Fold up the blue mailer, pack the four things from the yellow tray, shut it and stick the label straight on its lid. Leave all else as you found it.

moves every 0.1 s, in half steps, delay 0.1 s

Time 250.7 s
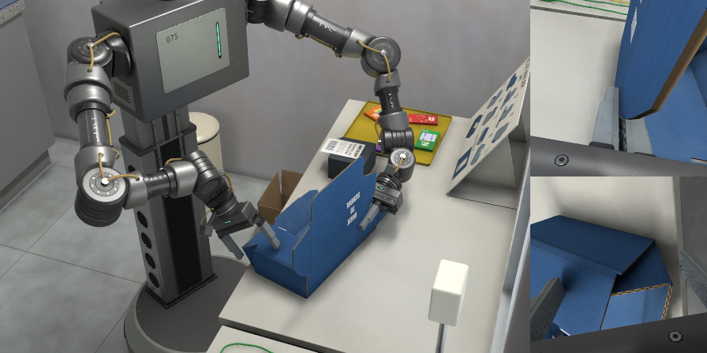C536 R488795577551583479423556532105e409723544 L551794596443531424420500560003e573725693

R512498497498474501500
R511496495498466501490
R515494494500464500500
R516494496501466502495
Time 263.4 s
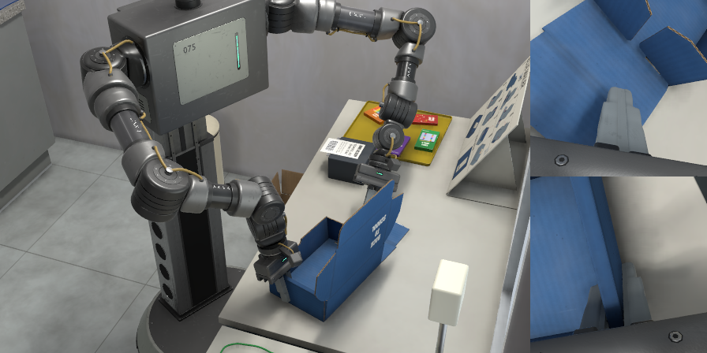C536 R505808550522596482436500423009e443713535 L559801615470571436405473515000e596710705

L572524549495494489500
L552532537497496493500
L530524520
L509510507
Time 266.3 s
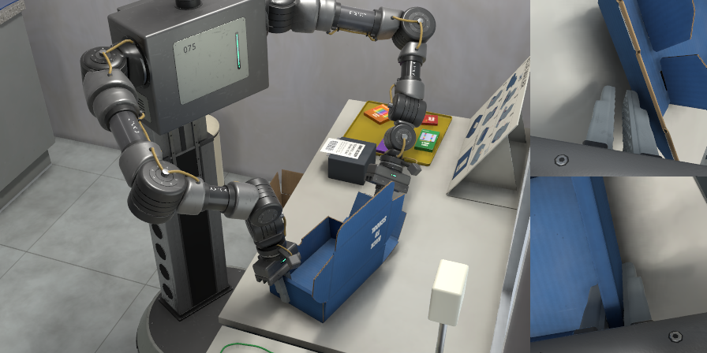C536 R505808549522596483435502424009e441713534 L563799612467572439417447482016e596710703

R501506502498498501500 L491462471521446535523e504486488
L491468471513450527500
L485474467507458517516
L479480463502470510500
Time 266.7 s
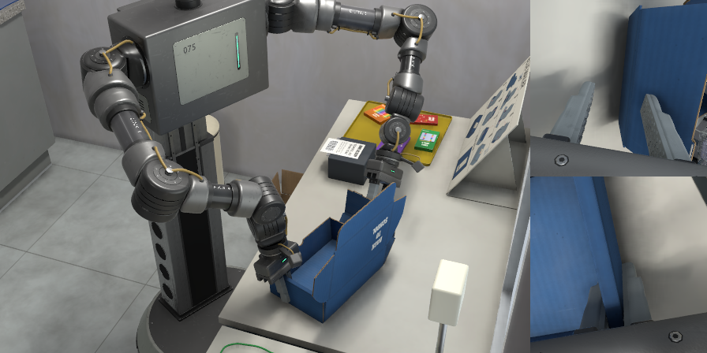C536 R505808549521596482435500424009e443713535 L561792606473572437444435449052e596708701

L473486459500480504500
L466492453501490502500
L460498449
L463504450
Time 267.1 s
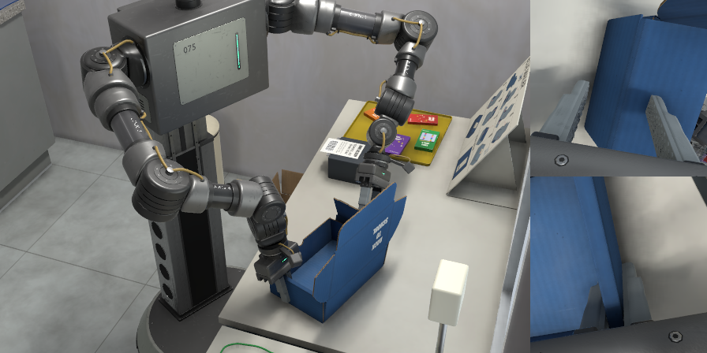C536 R505808550521596482435500424009e443713535 L554789597479572434453434442056e596710694

L467510455501500497497e490506439
L475512465505498491500e490498437
L477512470511496485493e487494432
L485514480521496477500e482484419
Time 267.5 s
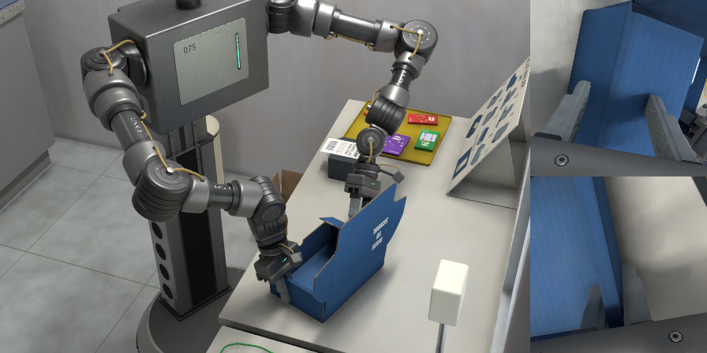C536 R505808550521596482435500424009e443713535 L548791589482574436451437440049e594711682

L494516490527496470500e475466400
L500516494531496464500
L502516495533496463496
L507516495532496461500
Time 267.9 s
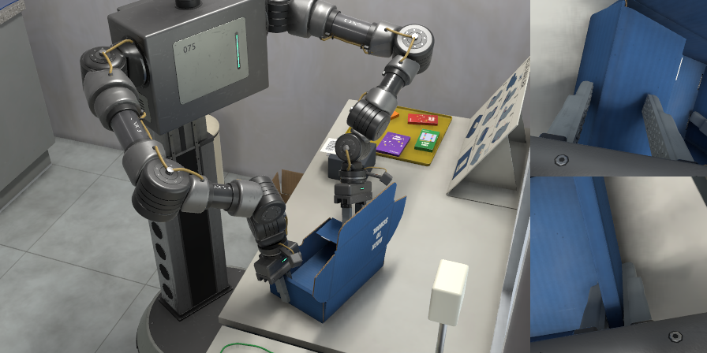C536 R505808549521596482435500424009e443713535 L547793587502587451441461429047e589705663

L509520494529496460496
L509526496525498460500
L511534495519498462495
L513542495508498471500
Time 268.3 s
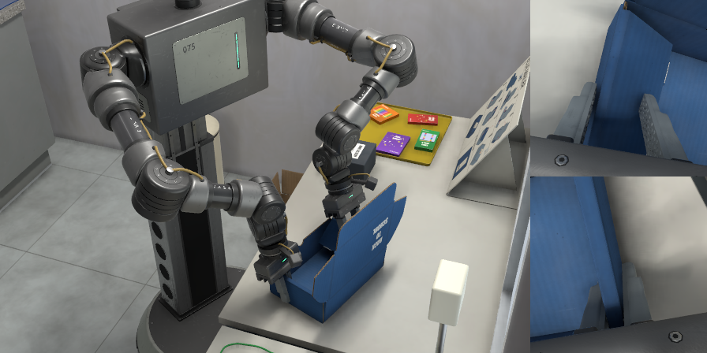C536 R505808549521596482435500424009e443713535 L548797587528590468436492423040e574701639

L513544495498500479500
L512532502495500489500
L510518504498500496487
L513506510
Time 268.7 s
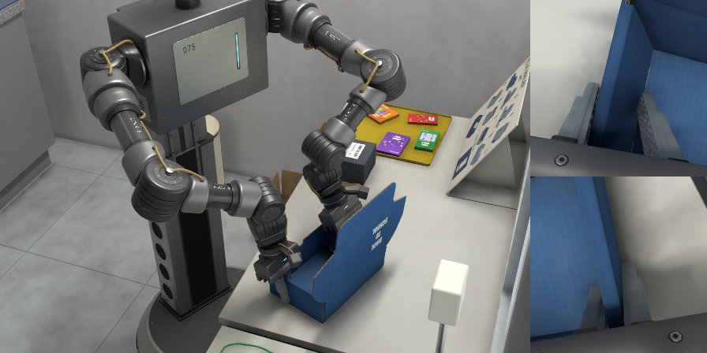C536 R505808549521596482435500424009e443713535 L550803586539586468436500423034e566706632

L510502509500500500490
L510502509502498499490
L510502509502498499490
L509502507502498499490
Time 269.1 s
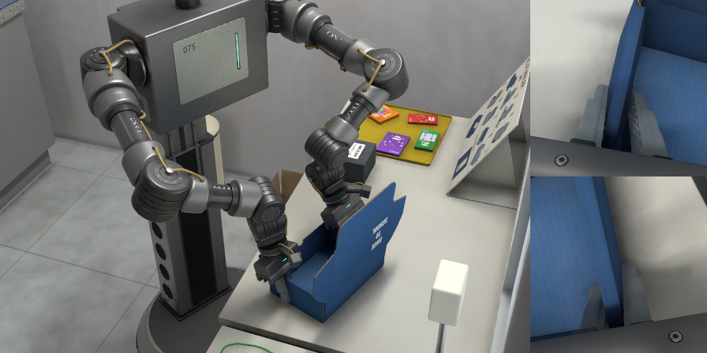C536 R505808549521596482435500424009e443713535 L551803588539586467436499423020e568706634

L509502505504500498491
hold
hold
hold
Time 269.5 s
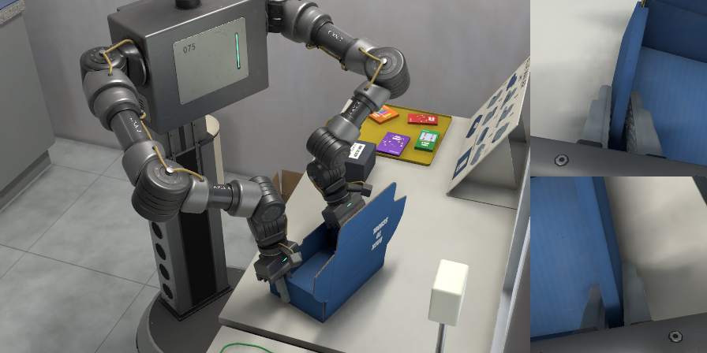C536 R505808550521596482435500424009e443713535 L551803588538586467436499423014e569706635

L505504502503498497519
hold
hold
hold
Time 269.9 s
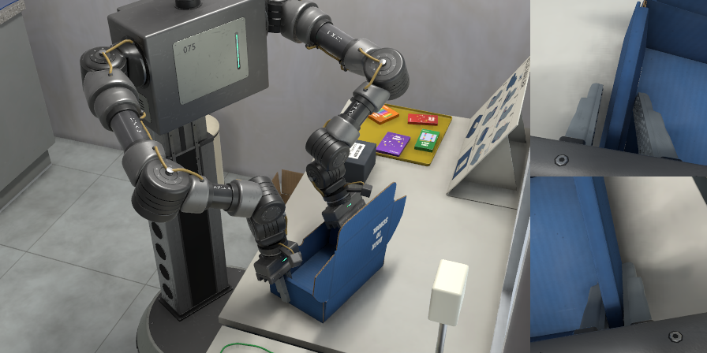C536 R505808550521596482435500424009e443713535 L552803588539586468436500423034e568706634

L500502500503500503500
L488516498516500519500e506494504
L475528497530500536504e507498506
L477526496525500531500e501504502
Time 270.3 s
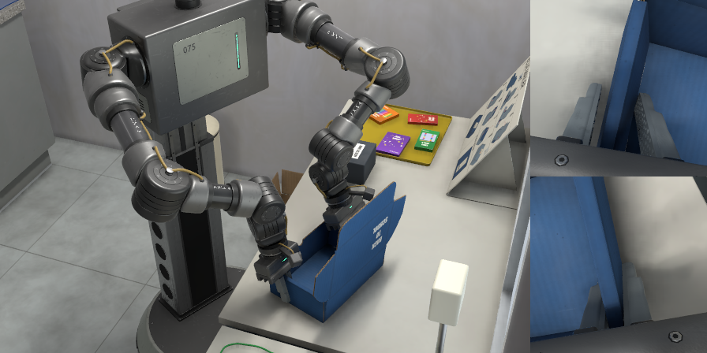C536 R505808550521596482436500424009e443713535 L550805588532591475437500423034e569706634

L486516497
L496508500
L502504504500500500490
L507500508500500500490
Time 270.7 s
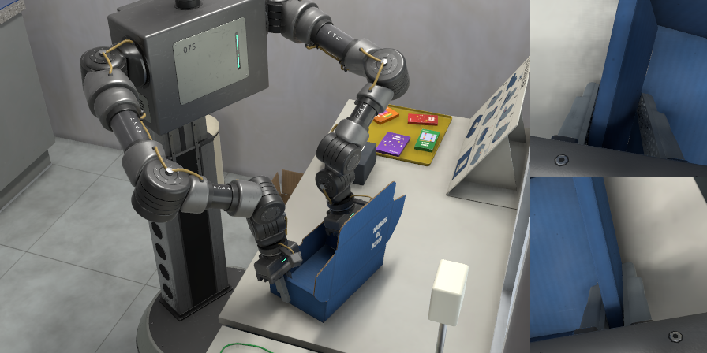C536 R505808550522596482436500423009e443713535 L547808588522596482436500423038e569707635

L511498511500500500490
L509498507500500500490
L507500508500500500471
L504500505
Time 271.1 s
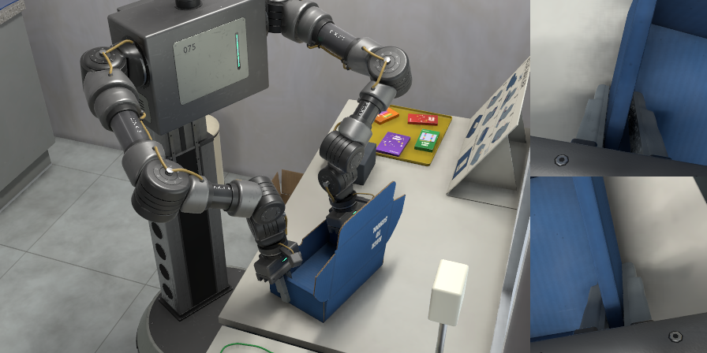C536 R505808550521596482436500423009e443713535 L549808590522596482436500423017e571706636

hold
hold
R501490502 L501486497
R501476502 L501472497
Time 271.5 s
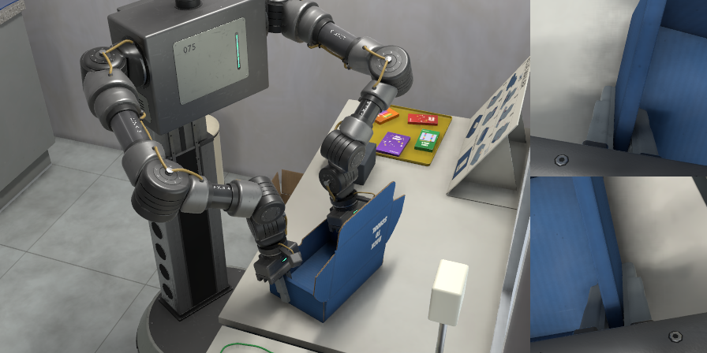C536 R505808550521596482436500423009e443713535 L549808591522596482436500423009e571706637

R501476502 L501474497500498500500
hold
hold
hold
